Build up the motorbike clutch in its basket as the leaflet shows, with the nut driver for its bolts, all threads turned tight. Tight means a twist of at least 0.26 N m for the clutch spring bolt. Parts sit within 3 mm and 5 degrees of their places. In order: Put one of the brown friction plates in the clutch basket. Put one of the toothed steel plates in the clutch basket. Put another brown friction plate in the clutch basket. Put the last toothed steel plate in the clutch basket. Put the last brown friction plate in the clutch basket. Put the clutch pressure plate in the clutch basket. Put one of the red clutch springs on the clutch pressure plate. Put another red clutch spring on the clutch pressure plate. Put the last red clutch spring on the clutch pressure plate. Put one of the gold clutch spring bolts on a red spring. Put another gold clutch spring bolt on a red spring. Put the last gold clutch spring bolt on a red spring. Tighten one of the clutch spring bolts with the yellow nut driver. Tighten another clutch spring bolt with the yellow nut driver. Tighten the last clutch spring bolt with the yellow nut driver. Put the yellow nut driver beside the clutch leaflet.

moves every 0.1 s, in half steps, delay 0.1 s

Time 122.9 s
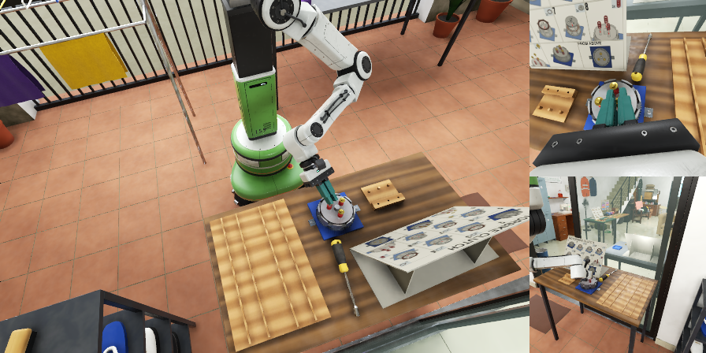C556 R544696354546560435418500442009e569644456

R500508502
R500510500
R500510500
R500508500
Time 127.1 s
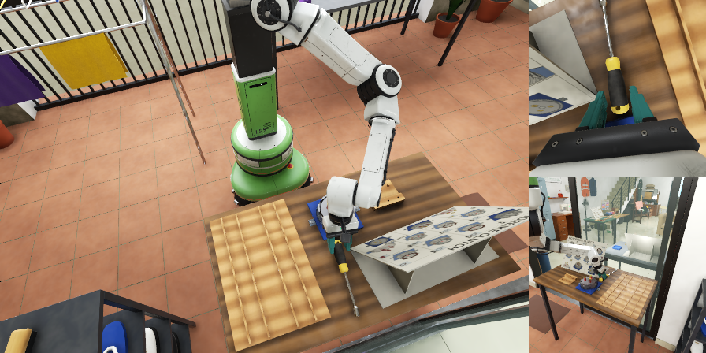C556 R547717321506592462401500486042e575630413

R500520500
R500518500
hold
hold
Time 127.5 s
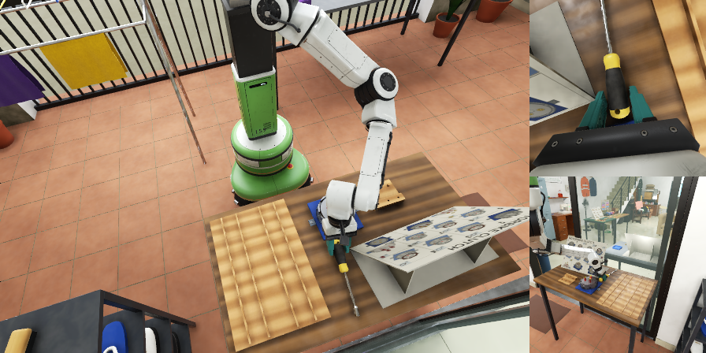C556 R547721321506592462401500486042e574632413

hold
R500500502500502500497
hold
hold
hold
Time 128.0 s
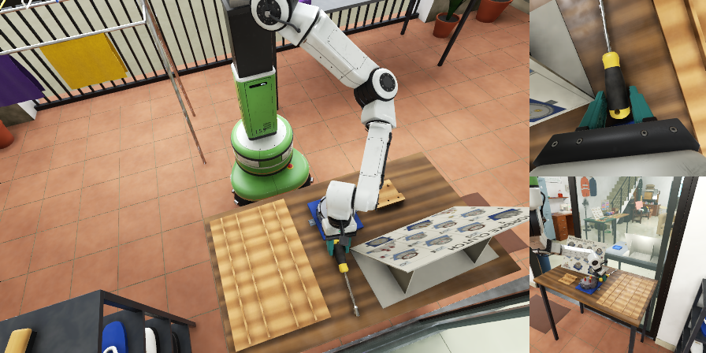C556 R547721321505592462401500487042e574632413

R500498498500500500497
R500498500500500500497
hold
R500500500500500500497
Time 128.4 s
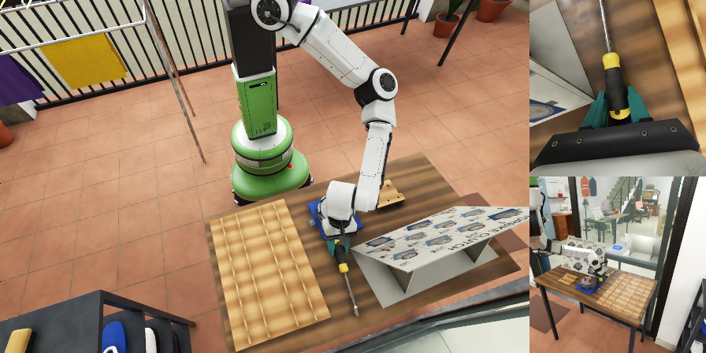C556 R547721321505592462401500487036e574632413

hold
R500500500498500500497
hold
R500500500500500500497
